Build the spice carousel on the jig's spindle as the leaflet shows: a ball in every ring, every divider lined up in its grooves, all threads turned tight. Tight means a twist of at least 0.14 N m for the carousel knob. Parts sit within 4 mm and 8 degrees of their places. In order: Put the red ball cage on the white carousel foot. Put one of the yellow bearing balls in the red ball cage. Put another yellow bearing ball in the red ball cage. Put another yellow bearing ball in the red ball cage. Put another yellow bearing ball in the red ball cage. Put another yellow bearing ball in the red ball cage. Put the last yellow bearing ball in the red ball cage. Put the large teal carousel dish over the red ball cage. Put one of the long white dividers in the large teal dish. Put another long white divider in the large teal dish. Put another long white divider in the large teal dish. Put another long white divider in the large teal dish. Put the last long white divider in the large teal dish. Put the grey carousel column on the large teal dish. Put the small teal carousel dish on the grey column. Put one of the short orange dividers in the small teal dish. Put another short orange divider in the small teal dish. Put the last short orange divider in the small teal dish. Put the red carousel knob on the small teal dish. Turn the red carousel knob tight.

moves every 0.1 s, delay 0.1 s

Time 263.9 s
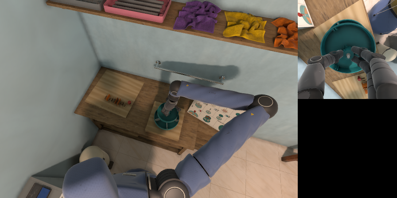C561 R537784377497600501425498434020t500478676i515520678m485521678e628663328

Rt500498500i500502500m500502500
Rt500497500i500503500m500503500
Rt500497500i500504500m500504499
Rt500495500i500506500m500505500
Rm500504500
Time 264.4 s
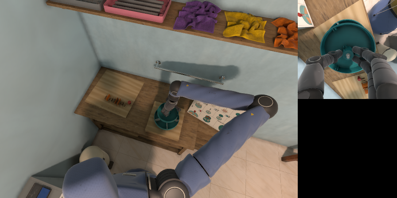C561 R537784377497600501425498434030t500473676i515525678m485526678e628663328

hold
hold
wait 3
R499492499
R499482499
R499478499
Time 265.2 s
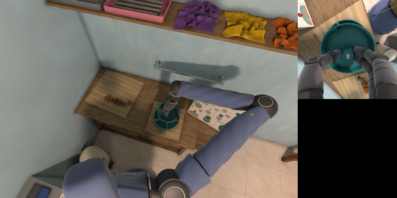C561 R537782377497600501425498434035t500470676i515528678m485528678e629662327

R499479499
R499486499
R499494499
hold
hold
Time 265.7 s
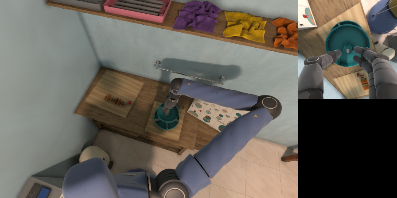C561 R537775377497600501425498434035t500470676i515528678m485528678e629660325

R498498500500501500500i500499500m500499500
R490498503500503500500t500508500i500491500m500491500
R481499509500504500500t500511500i500488500m500488500e486495516
R469500516499507500500t500511501i500488500m500488500e477492526
R459500521499509501500t500504501i500495500m500495500e468493533
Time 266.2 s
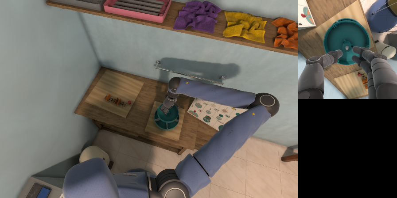C561 R532775380497600501422498438019t500478676i515520678m485520678e622657333

R452502523500511501500t500504500i500496500m500496500e462496537
R450505524500511501500t500503499i500498499m500497499e458499538
R449508522500511500500t500508497i500494498m500494498e458502537
R448510522500511501500t500502499i500498499m500498499e457506535
R448513520500511501500t500505498i500496499m500496499e457509533
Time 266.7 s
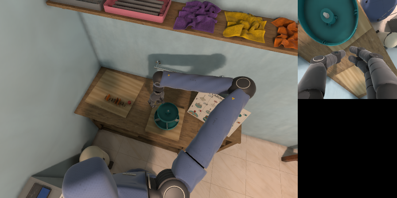C561 R506778394497600500411497455004t500486675i515513677m485512677e598656354

R449515520501511501500t500498501i500501501m500501501e456512531
R448516519501510501500t500503499i500498499m500498499e456514529
R448518518500509501500t500496502i500503501m500502501e456516527
R450519517500509501500t500498502i500502501m500502501e457517524
R449520518501510501500e454521523
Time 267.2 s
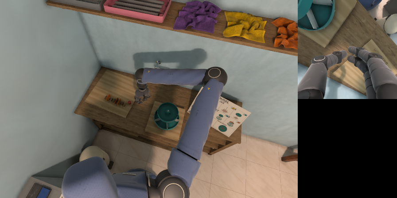C561 R478788405496600499404496473003t500486676i515512677m485511677e572662371

R449519517501510501500e455520520
R448520517501510501500m500501500e452523519
R449520517501510501500e453521516
R449520517501510501500
R449519518501511501500
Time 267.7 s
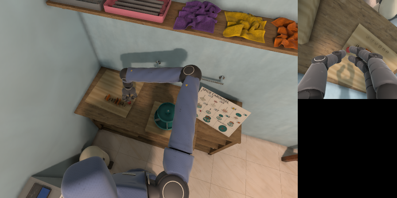C561 R451800415496600499400496491007t500485677i515514678m485513678e545672380

R449518518501511501500
R451518518501511501500e450524507
R450517518501512501500e447521504
R449515518501514501500
R451515517501515501500
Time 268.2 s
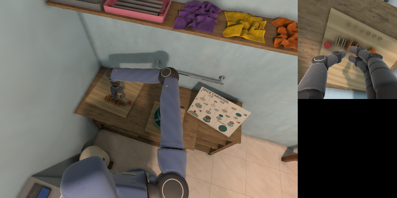C561 R423810426495600500401495513007t500485677i515514678m485514678e516685384

R453512518502514501500
R456512517502513500500
R463513514501512500500e454520493
R473514510501509501500e464518493
R485513506501505501500
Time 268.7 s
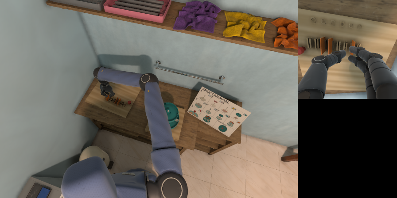C561 R400819435495600501407495537007t500485677i515514678m485514678e492696381

R494509503
R500509499501501500500
hold
R500499500501500500500
hold
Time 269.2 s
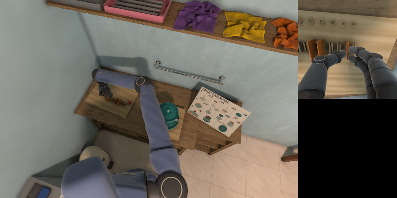C561 R397822436494600502409494540007t500485677i515514678m485514678e489698381

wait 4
R500498499
hold
hold
R500499498
hold
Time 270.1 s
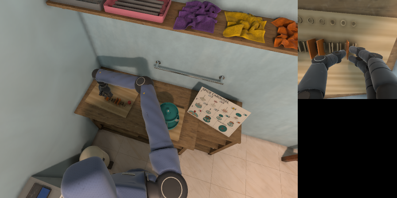C561 R398823436494600502408494540007t500485677i515514678m485514678e490698381

R500500499
R498505500
R497510500
R497512499500499500500
R498510499
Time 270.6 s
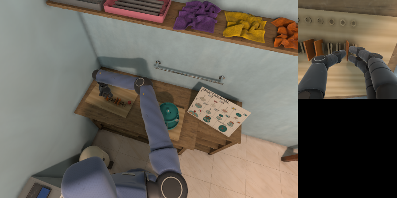C561 R397827437494600502408494539007t500485677i515514678m485514678e488701380

R499505499
hold
R500498499
hold
Rt500505499i500496500m500496500
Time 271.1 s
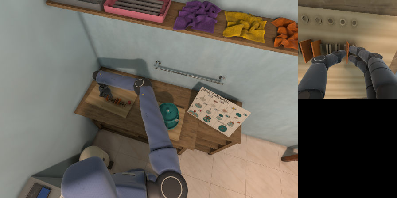C561 R397828437494600502408494539007t500485677i515514678m485514678e488702380

Rt500506499i500495500
Ri500495500m500495500
Rt500501500i500499500m500499500
Rt500504498i500497498m500497498
Rt500508496i500494497m500494497
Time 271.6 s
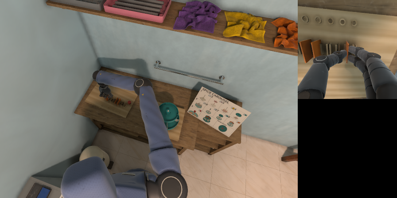C561 R397828437494600502408494539000t500488677i515511678m485511678e488702380

Rt500512494i500491496m500492496
Rt500511495
Rm500492497
hold
hold
R499488499
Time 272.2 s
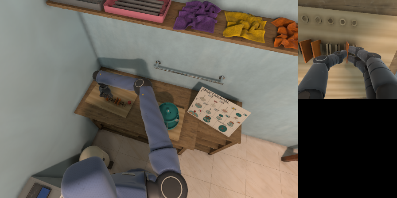C561 R397828437494600502408494539000t500489676i515510678m485510677e488702380

R502477497
R516471489500501498500
R531472478499502497500e532479507
R541474472498503497500e542479507
R548477468498503496500e547482506
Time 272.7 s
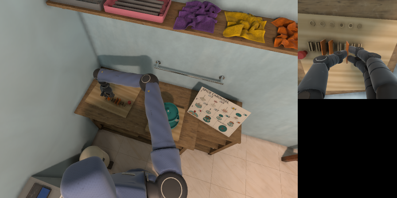C561 R408815429497600502409496542000t500489676i515510678m485510677e503691383

R549480468497503496500e544478503
R549480469497503496500e538469500
R550478470497503495500e538470498
R550476471496504495500e535468496
R550476472496504495500e533466494
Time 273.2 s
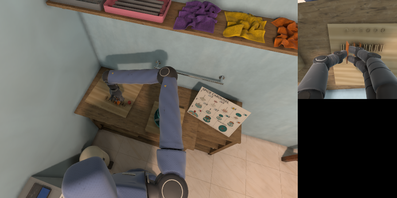C561 R435804413504600499412504547000t500489676i515510678m485510677e527675383

R551476473496504495500e535471493
R551476473496504495500e539479492
R551475475496504495500e540483491
R551475475496504495500e540484489
R551474475496505495500e540483487
